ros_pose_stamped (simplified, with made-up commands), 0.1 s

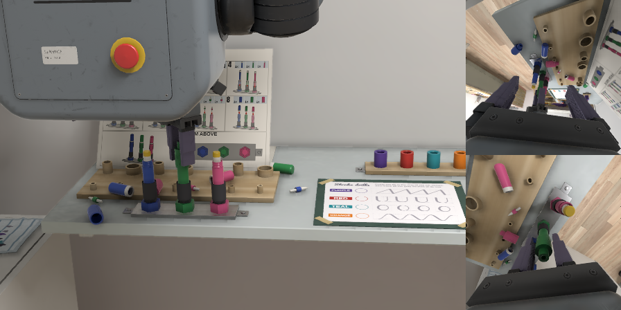R 362 -2 126, 0 0 -100, -73 -68 0, 37. L 455 215 200, -27 -55 -79, 90 -43 0, 94. Base. Camera -1018 -364 621, 93 17 -33, 17 -98 -4
right_pose: {position: {x: 0.3624, y: -0.0021, z: 0.1255}, orientation: {x: 0.917, y: -0.399, z: 0.001, w: 0.002}}
right_gripper: {position: 0.0366}
left_pose: {position: {x: 0.4554, y: 0.2153, z: 0.1997}, orientation: {x: 0.800, y: 0.506, z: -0.274, w: 0.172}}
left_gripper: {position: 0.0940}
base: {forward: 0.0000, left: 0.0000, turn_left: 0.000}

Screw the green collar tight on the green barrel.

right_pose: {position: {x: 0.3624, y: -0.0022, z: 0.1255}, orientation: {x: 0.916, y: -0.402, z: 0.001, w: 0.002}}
right_gripper: {position: 0.0380}
left_pose: {position: {x: 0.4554, y: 0.2155, z: 0.2000}, orientation: {x: 0.800, y: 0.506, z: -0.274, w: 0.172}}
base: {forward: -0.0001, left: -0.0002, turn_left: 0.000}
